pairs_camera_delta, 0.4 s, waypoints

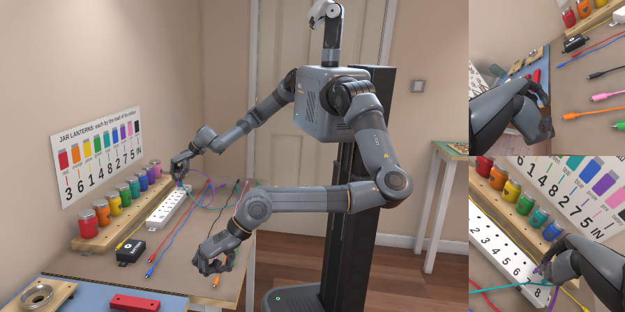R -234 95 1418, -7 94 32, -100 -8 0, 0, tips 25 43 122, 25 62 123, 6 44 75, -13 40 67. L -53 305 860, -1 95 31, 98 -5 18, 8, tips 17 -29 108, 25 -63 109, 6 -44 75, -13 -40 67. Base. Camera 617, 1 -95 -31

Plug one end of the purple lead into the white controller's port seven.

R: position x=-3 y=+6 z=+4 thumb thumb_x=+1 thumb_y=+9 thumb_z=-4 index index_x=-1 index_y=-7 index_z=-2 middle middle_x=+0 middle_y=+0 middle_z=+0 ring ring_x=+0 ring_y=+0 ring_z=+0 | L: position x=+0 y=+0 z=+0 rotation rx=+0.6 ry=-0.1 rz=+0.1 grip=+1 index index_x=+0 index_y=+0 index_z=+0 middle middle_x=+0 middle_y=+0 middle_z=-1 ring ring_x=+0 ring_y=+0 ring_z=+0 | base forward=+0 left=+0 turn_left=+0.0
